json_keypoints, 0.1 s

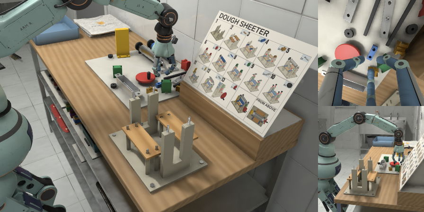R 633 -48 86, 1 9 -100, -12 -99 -9, 32, tips 0 -26 146, 20 12 145, -20 12 145. Base. Camera 13 -978 660, 46 69 -56, 84 -54 2
{"arm": {"points": [631.8, -58.6, 205.9, 636.2, -22.3, 88.6, 629.9, -74.2, 84.1], "thumb": [0.0, -25.6, 145.7], "index": [20.3, 11.8, 145.3], "middle": [-20.4, 11.9, 145.4]}, "base": [0.0, 0.0, 0.000]}

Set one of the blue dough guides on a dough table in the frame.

{"arm": {"points": [632.7, -60.2, 184.1, 635.0, -18.2, 67.7, 632.0, -78.4, 61.7], "thumb": [0.0, -28.3, 146.3], "index": [24.3, 13.8, 146.6], "middle": [-24.7, 14.6, 146.7]}, "base": [-0.1, 0.0, 0.000]}
